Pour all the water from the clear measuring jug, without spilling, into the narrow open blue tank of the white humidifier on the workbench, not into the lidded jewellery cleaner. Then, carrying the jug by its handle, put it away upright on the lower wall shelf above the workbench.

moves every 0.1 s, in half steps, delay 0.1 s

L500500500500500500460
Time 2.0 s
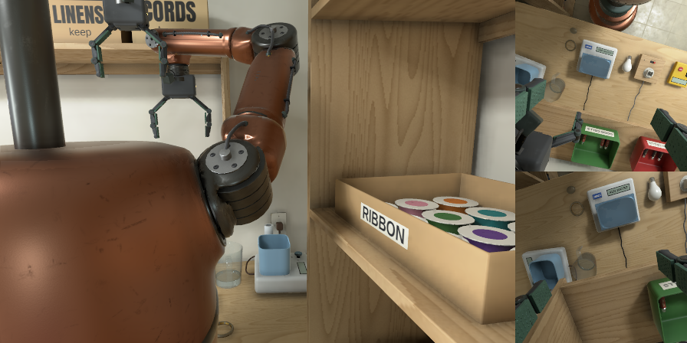C509 R443510494500600500401500487138e511460438 L421470459500600500401500487138e372434393

L497506499499498498460
L496516495499496496460
L491538493496490491460e447504502
L487560490496484484460e416512510
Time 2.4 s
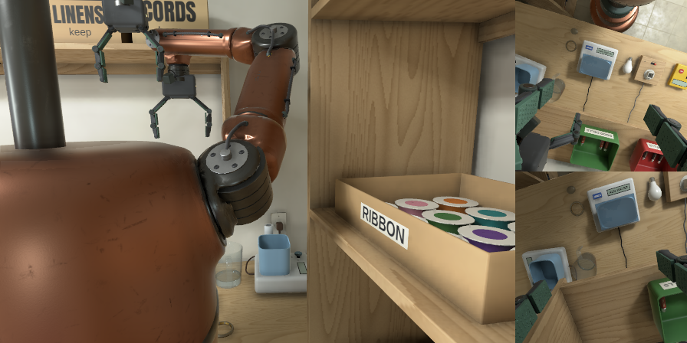C509 R443510494500600500401500487138e511460438 L421471459501600500401501485119e371434393

L482584488494476479460e383524518
L480602488493472472460e364540526
L483614490492468469460e363548524
L487620490492468469460e378550514
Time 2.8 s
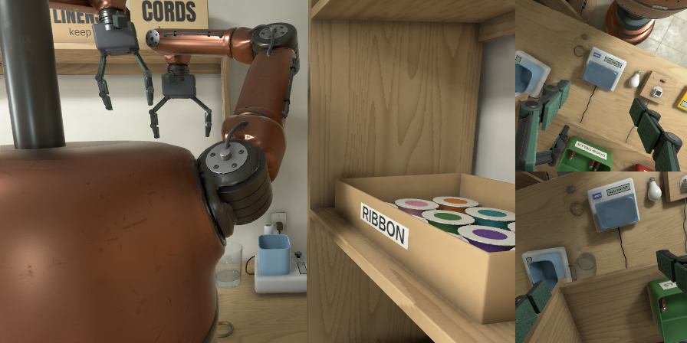C509 R443510494500600500401500487138e511460438 L418487457514599498405513471082e353438395

L493622494490468470460e397546506
R501498497 L499626498490470470462e412546507
L506628504490470470500e423548513
L509628512492470469500e434552518
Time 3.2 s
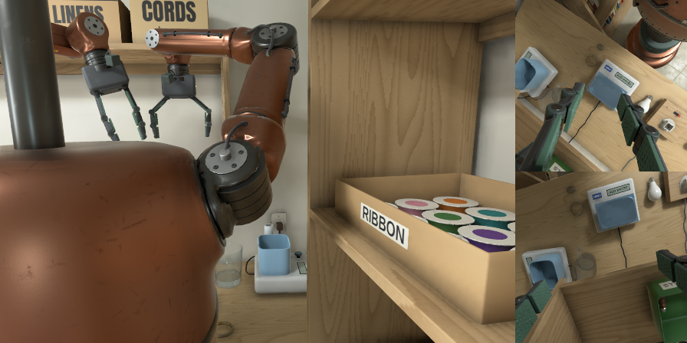C509 R443510494500600500401500487138e511460438 L417509456533594497416528453046e334446397

L514628518493470471500e444554526
L519626521493472471500e454558535
R499494498 L525624525492472473500e464560544
R495488498503500501500 L529622529492472473500e473566551
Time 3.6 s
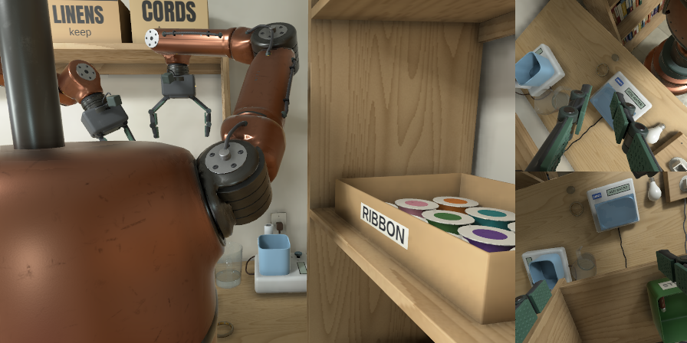C509 R442510494500600500401500487138e511460438 L420531459549587500432538438031e324455401

R488472496503500503500 L534622536492472473500e480572559
R479456495506500504500 L535620540492472475500
R469438493507500506500 L537618544490472476500
R464426491509500507500 L540614547490472476500
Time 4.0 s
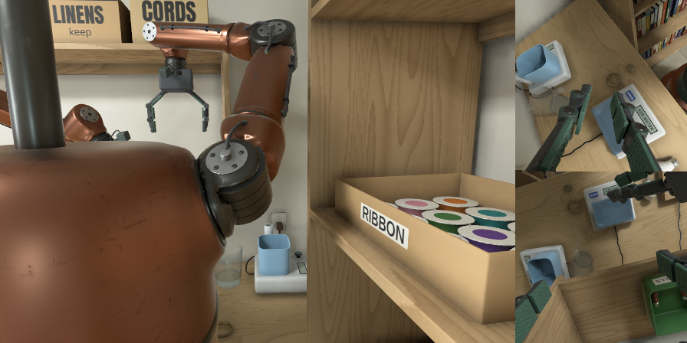C509 R440505493498600502401498487138e510459437 L426553465562579505450543425031e320467411

R460418490512500508500 L542614552488470475500
R458416491512500508500 L544612556488470475500
R457416489512500508500e465470477 L543610560484468476500
R458416491512500508500e463470476 L545606564482468477500
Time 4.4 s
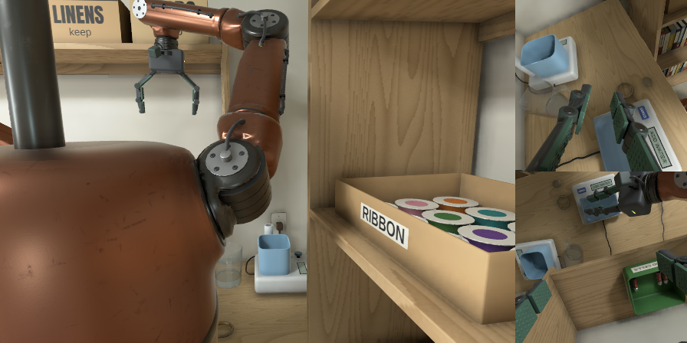C509 R433491492493599509401494487138e505455435 L433572474571569510470543415031e319486424

R459416488512500508500e460470475 L544604569480468478500
R460416490510500509500e459474478 L545602570477468481500
R460414490510500509500 L545600575474468484500
R458414491512500508500 L544598579473470485500
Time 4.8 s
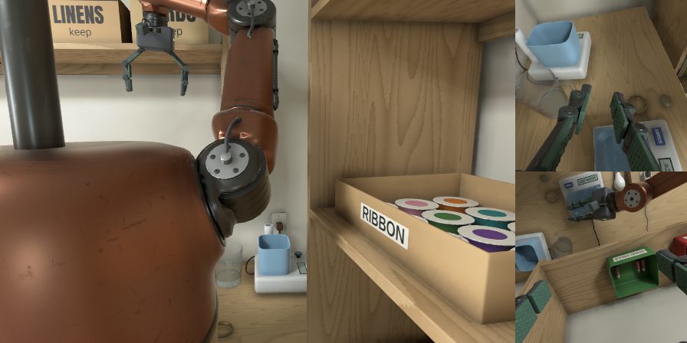C509 R425476490488598515401490486138e498450431 L441590486577562515492533406031e321509433

R460416490512500508500 L541598583470474488500
R457416489512500508500 L539596583469478493500e582584539
R460420490512500508500 L539588582471482497500e594560536
R464428491510500509500 L536578574472486500500e599548532
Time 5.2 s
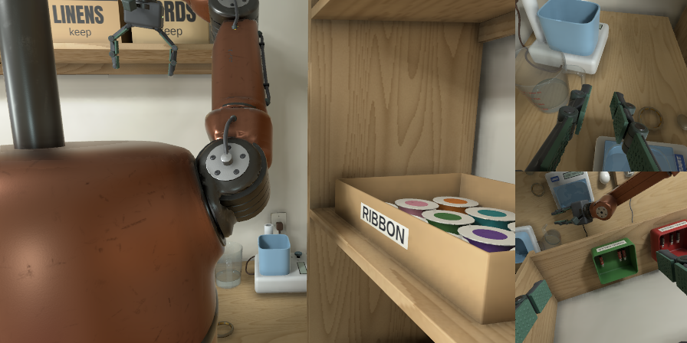C509 R418461488483596521402486486138e489446427 L448607501579560515508514401031e332527440

R474444493509500507500 L530562559477488501500e588542526
R481460495 L521542543484492502500
R488476496 L512526525
R493488498503500501500
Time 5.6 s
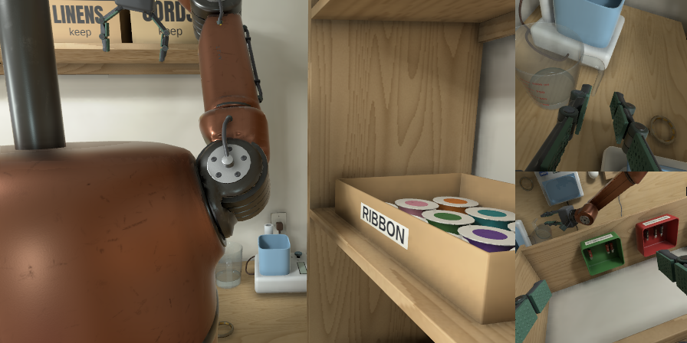C509 R413451487479594526403483485138e480444423 L453617510578561511513500401031e347535445

L501504504
hold
hold
hold
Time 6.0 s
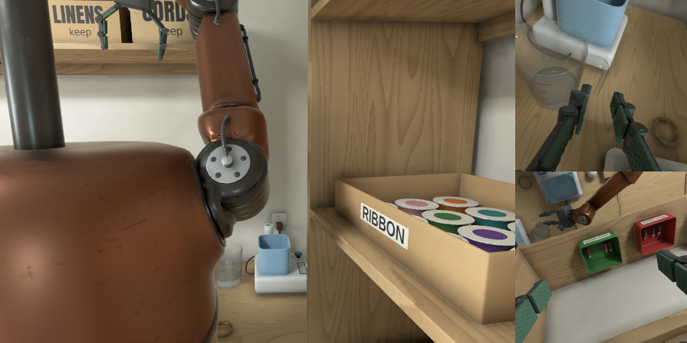C509 R413450487479594527403483485138e478444422 L453618511578562511514500401031e349536445

hold
hold
R499498498
hold
hold
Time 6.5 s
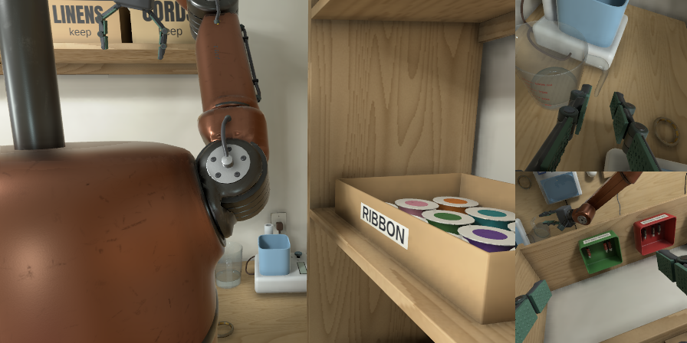C509 R413450487479594527403483485138e478444422 L453618511578562511514500401031e349536445

hold
L507506502
L516514502
L533528502
L544538502
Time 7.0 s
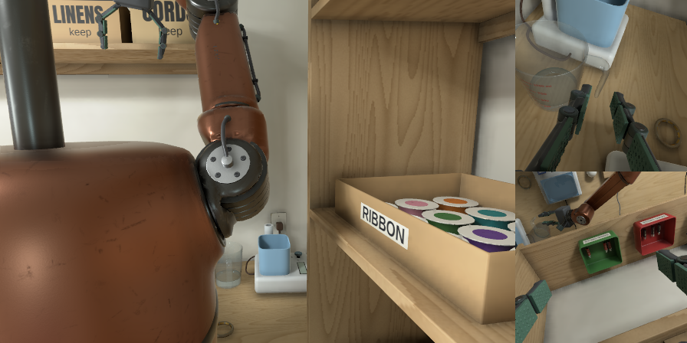C509 R413450487479594527403483485138e478444422 L455620512578562511514500401031e351537445

L553544503
L553546505499498498500
L551542504
L546538503
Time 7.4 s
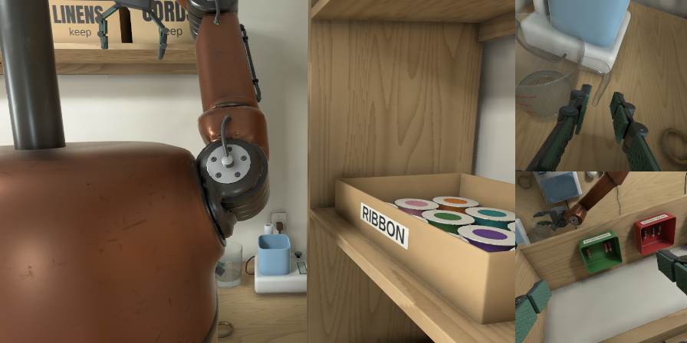C509 R413450487479594527403483485138e478444422 L464628513578561511514500401031e360545446

L541530505
L536528503
L527520502
L518514502
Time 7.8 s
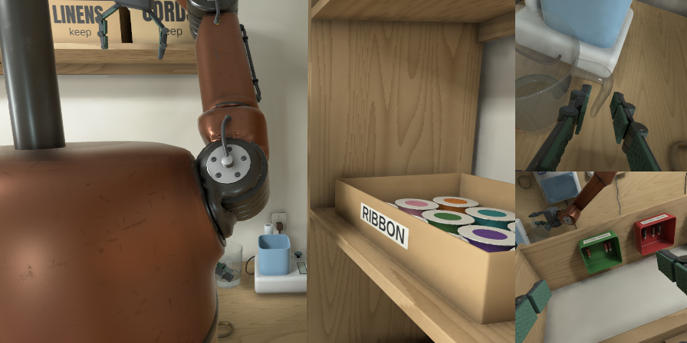C509 R413450487479594527403483485138e478444422 L471633513578561511514499401031e369552444

L509508501
L504504500
hold
L500498500500500500469
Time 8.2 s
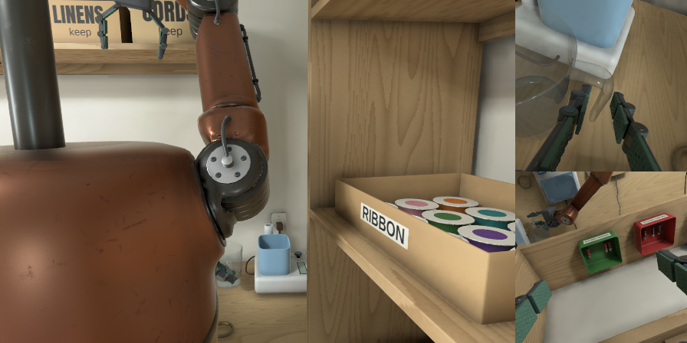C509 R413450487479594527403483485138e478444422 L473635514578561511515500401031e372554444

hold
hold
hold
L500500500
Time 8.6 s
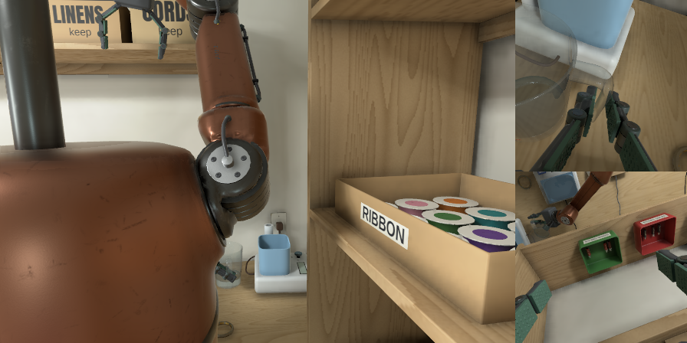C509 R413450487479594527403483485138e478444422 L473635514578561511515500401012e372554444

hold
hold
hold
hold
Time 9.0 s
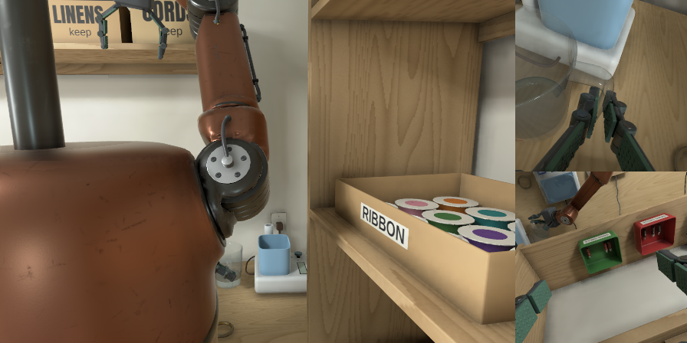C509 R413450487479594527403483485138e478444422 L473634514578561512515501401009e372554444

hold
hold
hold
L499498498494500500500
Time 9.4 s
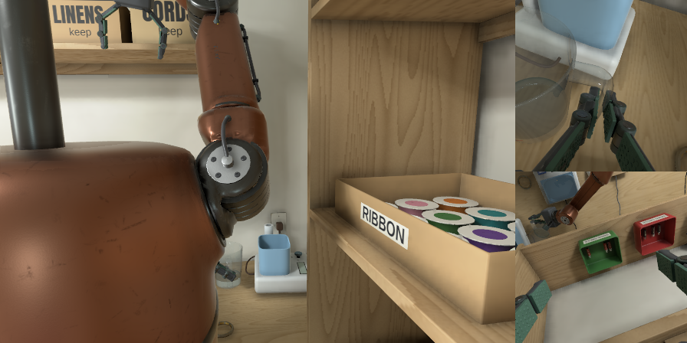C509 R413450487479594527403483485138e478444422 L473634514578561512515502401008e372554444

L499490498492500501500
L500478496
L505468491494498502500
L510450487498494501500e475444514
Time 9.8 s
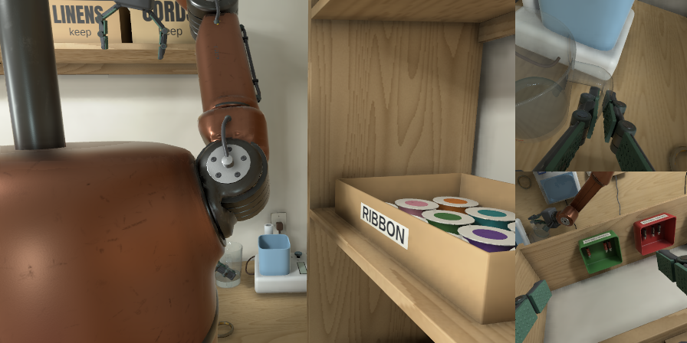C509 R413450487479594527403483485138e478444422 L472633514578562510515498401008e372552444

L515436483502490499500e465432516
L520426469502484499500
L527422455499482498500
L531418443495480498500
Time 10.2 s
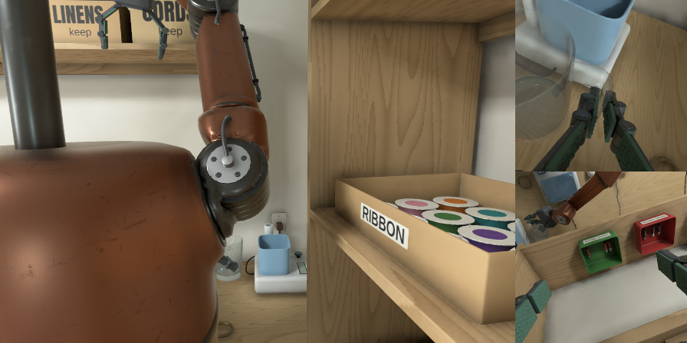C509 R413450487479594527403483485138e478444422 L475622510576563516523497403008e367541447

L534418433491482495500
L534420428489484494500
L535420426486486493500
L539420431482486492500
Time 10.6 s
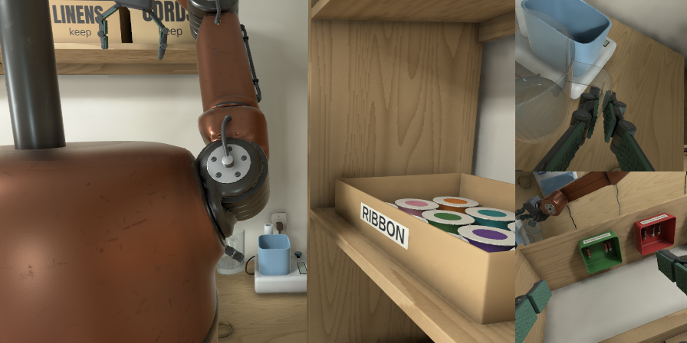C509 R413450487479594527403483485138e478444422 L481608498576562521534490407008e361529448

L546424432479486491500
L556428441479486489500
L567432448478486487500
L577438461476484488500
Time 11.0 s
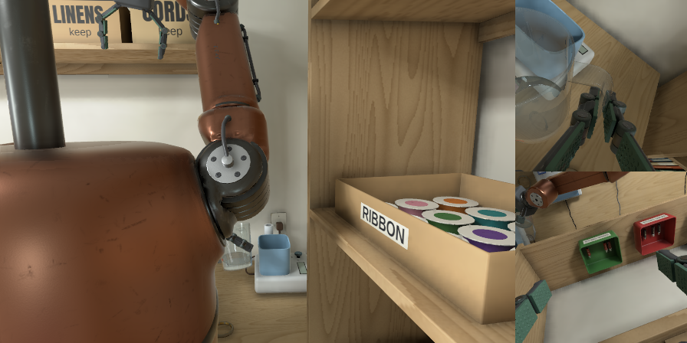C509 R413450487479594527403483485138e478444422 L490595487577560520542476412008e362518448

L586446473475484486500
L594452487477482485500
L599460500476480484500
L601464512478480483500
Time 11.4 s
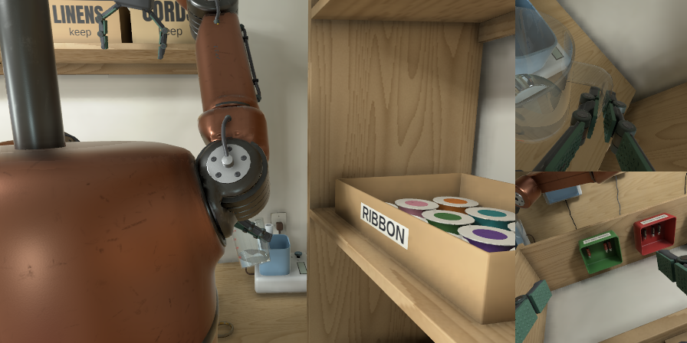C509 R413450487479594527403483485138e478444422 L505586483581556519547458423008e371515448

L601470522478480483500
L601476531481480484500
L601478538481480484500
L597482544481482484500
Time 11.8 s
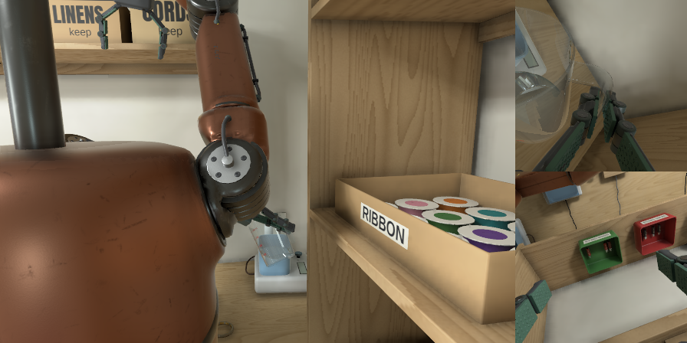C509 R413450487479594527403483485138e478444422 L524581487584551520550442436008e385520447

L592484548483484485500
L577486547486486486500
L563488540489488489500
L542490531493492492500
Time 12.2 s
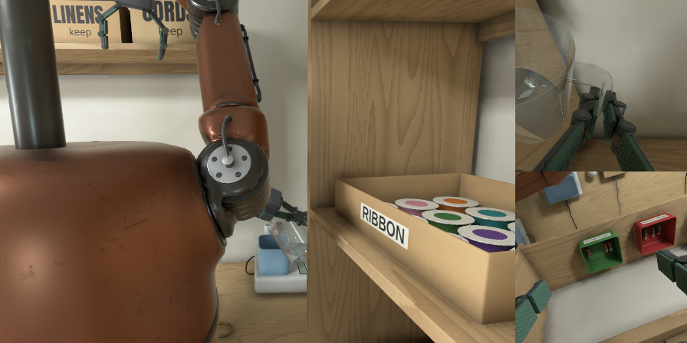C509 R413450487479594526403483485138e478444422 L540579495587545522549431447008e403524443

L528492521496494495500
L514494514
hold
hold
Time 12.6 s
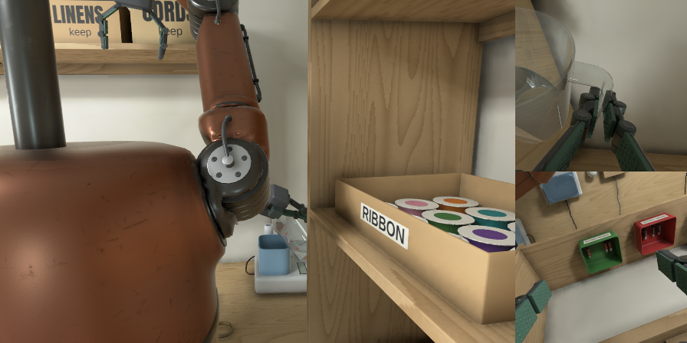C509 R413450487479594527403483485138e478444422 L545578499587543523548427451008e413526439

hold
hold
hold
L497498499
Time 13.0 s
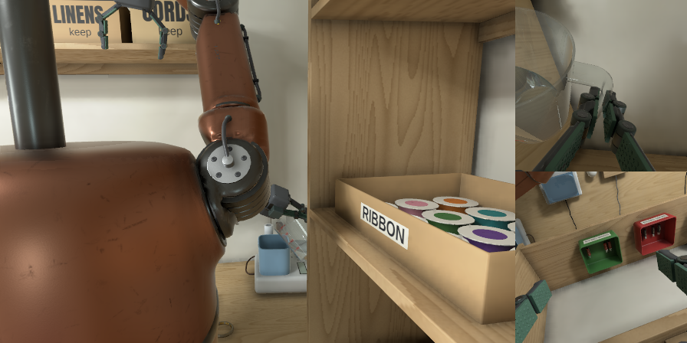C509 R413450487479594527403483485138e478444422 L545578499587543523549427451008e413526438

hold
L497496499
hold
hold
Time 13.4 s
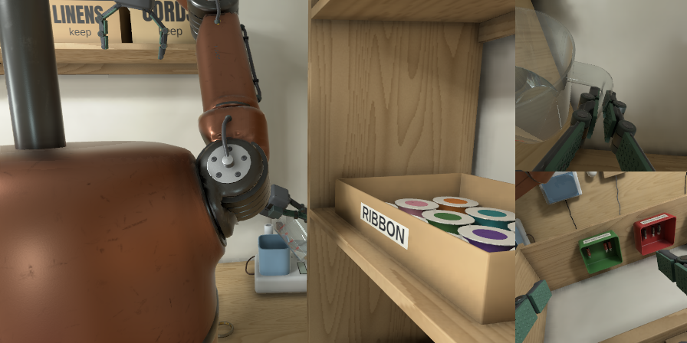C509 R413450487479594527403483485138e478444422 L545578499587543523549427451008e413526439

hold
hold
L498498501499498498500
L498496505497496497500
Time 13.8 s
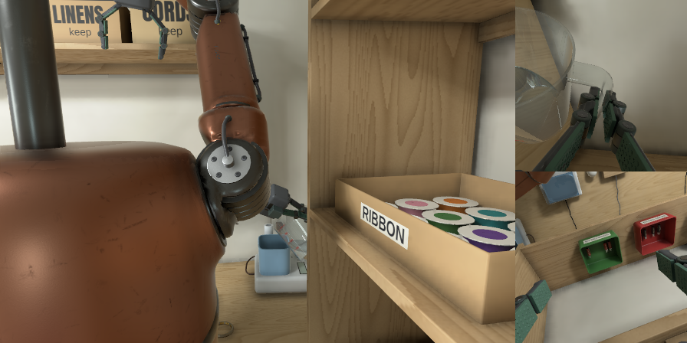C509 R413450487479594527403483485138e478444422 L545578499587543523549427451008e413526439

L497494514493492492500
L497490520489490487500
L497490525485488484500
L496490527484488482500
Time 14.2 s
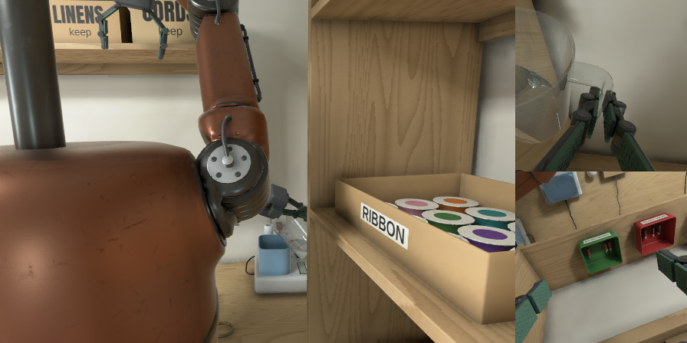C509 R413450487479594527403483485138e478444422 L544577502589539525546422458008e412529439

L495490526486488482500
L494490524487490484500
L493490520490490485500
L493490516491492488500
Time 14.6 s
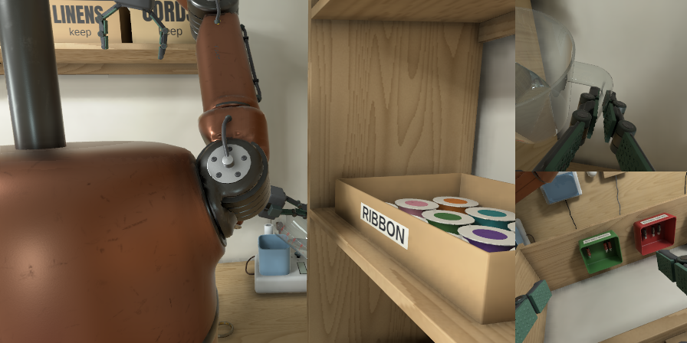C509 R413450487479594527403483485138e478444422 L544576506591532528540414468008e411536439

L493490514491492488500
L493490516491494488500
L491490516491494488500
L491490516493494488500
